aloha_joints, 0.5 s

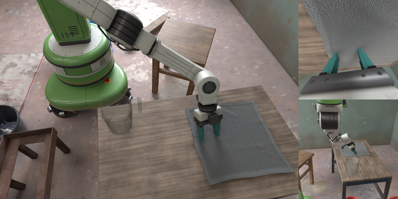R joints 97 -49 -128 21 -74 -49 72, 663 565 22, 49 9 -87, -18 98 0, 59. Torso joints 279. Camera 934 279 723, -56 9 -82, 17 99 0
[1.697, -0.858, -2.229, 0.369, -1.289, -0.862, 1.251, 0.63, 0.279]

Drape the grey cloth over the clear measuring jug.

[1.708, -0.855, -2.237, 0.348, -1.297, -0.851, 1.269, 0.52, 0.278]
